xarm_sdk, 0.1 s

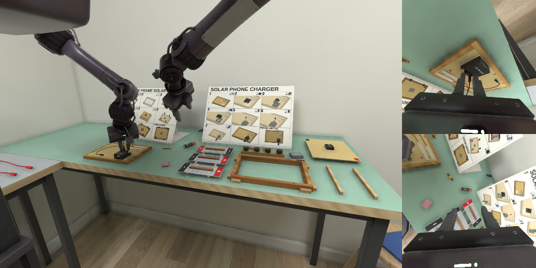R 470 -136 206, 65 15 -74, 74 -36 57, 57. L 438 136 49, 36 38 -85, -72 69 0, 17. Base. Camera -213 -442 356, 90 31 -31, 32 -95 -4
right.set_servo_cartesian([469.9, -136.4, 205.6, 142.5, -20.3, 78.6])
right.set_gripper_position(442)
left.set_servo_cartesian([437.6, 136.1, 48.9, 179.8, 32.0, -133.9])
left.set_gripper_position(129)
base.move(0.0, 0.0, 0.0)

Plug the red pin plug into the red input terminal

right.set_servo_cartesian([470.0, -136.2, 205.7, 142.5, -20.2, 78.6])
left.set_servo_cartesian([429.5, 128.4, 62.1, 179.9, 31.9, -133.8])
base.move(0.0, 0.1, 0.0)
